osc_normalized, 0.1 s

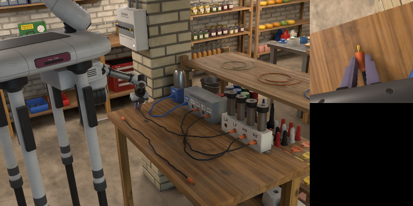R 700 291 26, 10 41 -91, 96 -28 -2, 15. Base. Camera -484 -1316 858, 59 71 -38, 75 -66 -6

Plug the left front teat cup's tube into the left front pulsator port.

[0.045, -0.046, 0.100, -0.005, 0.001, -0.093, 1.00, 0.000, 0.000, 0.000]
